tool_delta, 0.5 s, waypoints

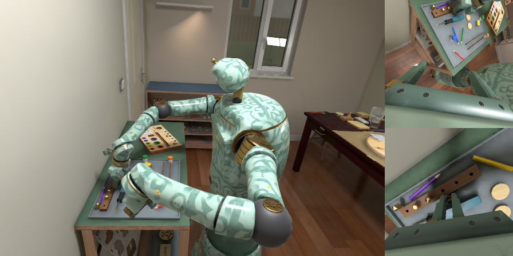R -306 696 862, -21 98 5, 26 0 97, 14. L -114 515 568, -8 80 60, 62 -43 65, 105. Base. Camera 735, 3 41 91, 100 -6 0

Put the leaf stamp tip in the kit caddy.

R504501485500500500498 L500500500 B500500500
